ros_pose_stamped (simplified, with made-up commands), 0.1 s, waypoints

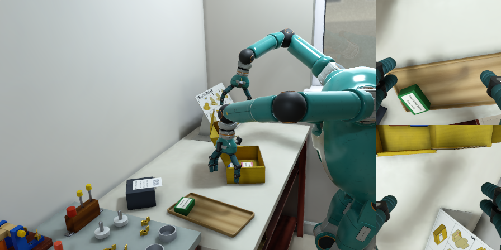R 489 -210 276, 26 2 -96, 96 10 26, 106, tips 0 -62 146, 12 61 147, -12 61 147. L 507 224 119, 8 4 -100, -75 66 -4, 106, tips 0 62 146, 12 -60 147, -12 -61 147. Base. Camera 393 1382 693, 20 -93 -30, -98 -18 -7
right_pose: {position: {x: 0.4886, y: -0.2102, z: 0.2759}, orientation: {x: 0.665, y: 0.735, z: 0.097, w: 0.091}}
right_gripper: {position: 0.1056}
right_thumb: {thumb_x: 0.0000, thumb_y: -0.0617, thumb_z: 0.1456}
right_index: {index_x: 0.0115, index_y: 0.0607, index_z: 0.1469}
right_middle: {middle_x: -0.0115, middle_y: 0.0612, middle_z: 0.1466}
left_pose: {position: {x: 0.5070, y: 0.2239, z: 0.1193}, orientation: {x: -0.415, y: 0.909, z: 0.001, w: 0.047}}
left_gripper: {position: 0.1055}
left_thumb: {thumb_x: 0.0000, thumb_y: 0.0622, thumb_z: 0.1455}
left_index: {index_x: 0.0115, index_y: -0.0602, index_z: 0.1469}
left_middle: {middle_x: -0.0115, middle_y: -0.0607, middle_z: 0.1467}
base: {forward: 0.0000, left: 0.0000, turn_left: 0.000}

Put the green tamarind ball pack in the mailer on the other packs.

right_pose: {position: {x: 0.4891, y: -0.2102, z: 0.2766}, orientation: {x: 0.665, y: 0.735, z: 0.097, w: 0.090}}
right_gripper: {position: 0.1068}
right_thumb: {thumb_x: 0.0000, thumb_y: -0.0636, thumb_z: 0.1453}
right_index: {index_x: 0.0115, index_y: 0.0610, index_z: 0.1469}
right_middle: {middle_x: -0.0115, middle_y: 0.0614, middle_z: 0.1469}
left_pose: {position: {x: 0.5793, y: 0.2597, z: 0.1097}, orientation: {x: -0.523, y: 0.852, z: -0.003, w: 0.029}}
left_gripper: {position: 0.1067}
left_thumb: {thumb_x: 0.0000, thumb_y: 0.0628, thumb_z: 0.1455}
left_index: {index_x: 0.0115, index_y: -0.0602, index_z: 0.1467}
left_middle: {middle_x: -0.0115, middle_y: -0.0611, middle_z: 0.1466}
base: {forward: -0.0003, left: 0.0003, turn_left: 0.001}
